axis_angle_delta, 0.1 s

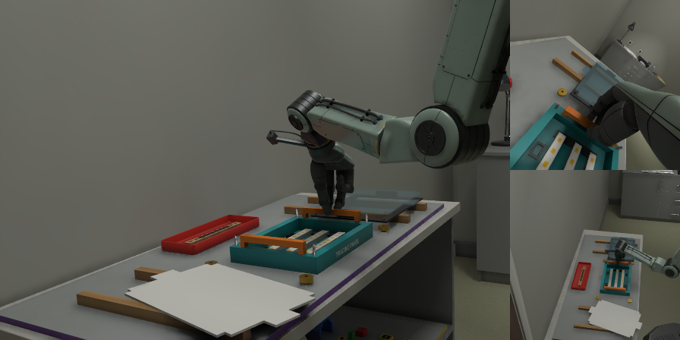R 399 -434 79, 0 0 -100, -35 -94 0, 8, tips 19 43 149, 31 70 150, 8 71 150, -14 49 72. Base. Camera 270 879 370, 22 -96 -15, -97 -22 -6

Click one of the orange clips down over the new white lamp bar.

position: 0.1 0.3 0.2; gripper: 0.0; thumb: 0.3 2.5 -1.0; index: -0.2 -1.3 -0.5; middle: -0.1 -1.2 -0.6; ring: 0.0 0.1 -0.3
base: 0.0 0.0 0.0
